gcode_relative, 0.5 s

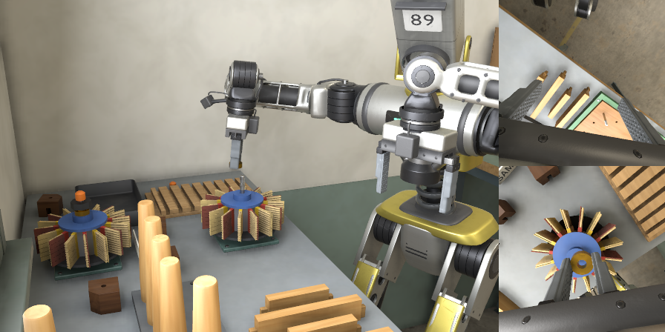R 353 -309 190, 6 -8 -100, -76 -64 0, 29. L 369 164 247, 0 0 -100, 0 100 0, 110. Base. Camera 1144 577 585, -65 -69 -32, -73 69 0

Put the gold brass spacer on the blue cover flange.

T1 G91 G1 X0.5 Y21.3 Z-9.1 A0.0 B-0.2 C0.3 S19.2
